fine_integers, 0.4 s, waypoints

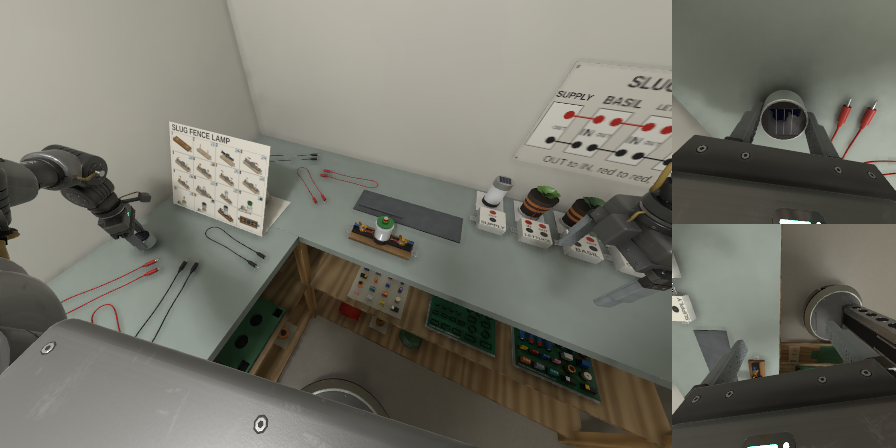R 429 -354 270, 0 0 -100, -100 -7 0, 110. L 405 744 32, 0 0 -100, -73 -68 0, 57. Base. Camera 127 20 613, 64 16 -75, 24 -97 0
42893,-35395,27026,-22950,21420,45,11000,40538,74369,3188,-28785,12580,-27,5716,0,0,0

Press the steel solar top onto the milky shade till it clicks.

42861,-35443,27025,-22944,21415,53,11000,41018,69005,11896,-28954,12240,26,4718,3,0,0
